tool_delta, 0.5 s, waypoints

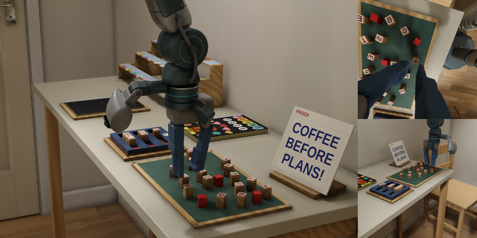R 6 445 1091, 0 100 1, -93 0 -36, 21. Camera 502, 0 30 95, 100 0 0

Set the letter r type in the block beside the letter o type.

R525501512500501500500
